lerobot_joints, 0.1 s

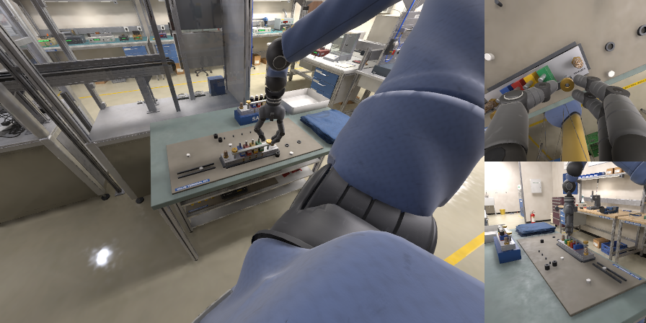R joints 2 129 -25 126 -50 19 -90, 450 -640 108, 0 0 -100, -83 -56 0, 27, tips 0 -25 177, 15 24 178, -15 24 178. Torso joints 597. Base. Head -48 44. Camera 108 -69 587, 48 -53 -70, -74 -67 0
{"j1.pos": 2.1, "j2.pos": 128.8, "j3.pos": -25.2, "j4.pos": 126.2, "j5.pos": -49.8, "j6.pos": 18.7, "j7.pos": -90.3, "grip.pos": 17, "thumb_x.pos": 0.0, "thumb_y.pos": -25.2, "thumb_z.pos": 177.0, "index_x.pos": 15.2, "index_y.pos": 24.0, "index_z.pos": 178.1, "middle_x.pos": -15.2, "middle_y.pos": 23.8, "middle_z.pos": 178.0, "t1.pos": 597.1, "forward.pos": 0.0, "left.pos": 0.0, "turn_left.pos": 0.0, "pan.pos": -48.1, "tilt.pos": 43.9}

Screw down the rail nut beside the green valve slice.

{"j1.pos": 1.1, "j2.pos": 130.3, "j3.pos": -25.7, "j4.pos": 126.4, "j5.pos": -47.7, "j6.pos": 19.0, "j7.pos": -114.1, "grip.pos": 17, "thumb_x.pos": 0.0, "thumb_y.pos": -25.1, "thumb_z.pos": 177.0, "index_x.pos": 15.2, "index_y.pos": 23.8, "index_z.pos": 178.4, "middle_x.pos": -15.2, "middle_y.pos": 23.6, "middle_z.pos": 178.0, "t1.pos": 597.0, "forward.pos": 0.0, "left.pos": 0.0, "turn_left.pos": 0.0, "pan.pos": -48.0, "tilt.pos": 43.9}
